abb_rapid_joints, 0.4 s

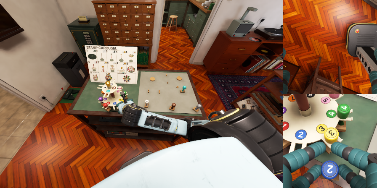R joints 10 20 -51 130 -16 -94 142, 432 -72 125, 71 -2 -71, -3 -100 1, 5, tips 19 -13 128, 19 9 127, -19 18 131, -19 -18 131. L joints 37 130 -21 113 -53 97 -85, 292 450 398, -1 0 -100, 0 -100 0, 112, tips 19 66 131, 19 -66 131, -19 -66 131, -19 66 131. Torso joints 749. Base. Head -26 52. Camera 119 -31 622, 55 -27 -79, -44 -90 0
T_ROB_R: MoveAbsJ [10.2,20.3,-50.9,129.7,-16.2,-93.5,142.4], vmax, fine, tool0;
T_ROB_R: g_MoveTo 5.5;
T_ROB_R: Set_thumb [18.7,-12.7,128.4];
T_ROB_R: Set_index [18.6,9.0,127.3];
T_ROB_R: Set_middle [-18.6,18.2,130.9];
T_ROB_R: Set_ring [-18.6,-18.3,130.5];
T_ROB_L: MoveAbsJ [37.1,129.5,-20.9,113.0,-52.9,97.0,-84.8], vmax, fine, tool0;
T_ROB_L: g_MoveTo 111.7;
T_ROB_L: Set_thumb [18.6,66.1,131.0];
T_ROB_L: Set_index [18.6,-66.1,131.0];
T_ROB_L: Set_middle [-18.6,-66.1,131.0];
T_ROB_L: Set_ring [-18.6,66.1,131.0];
Set_torso [749.4];
Set_base [0.0,0.0,0.0];
Set_head [-25.9,52.5];

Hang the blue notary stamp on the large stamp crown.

T_ROB_R: MoveAbsJ [14.3,10.3,-56.4,121.8,-19.6,-94.8,142.0], vmax, fine, tool0;
T_ROB_R: Set_thumb [18.7,-13.5,129.2];
T_ROB_R: Set_index [18.6,8.3,127.3];
T_ROB_R: Set_middle [-18.6,8.2,127.5];
T_ROB_R: Set_ring [-18.6,-8.2,127.7];
T_ROB_L: MoveAbsJ [36.9,129.5,-20.6,113.1,-52.8,97.0,-84.6], vmax, fine, tool0;
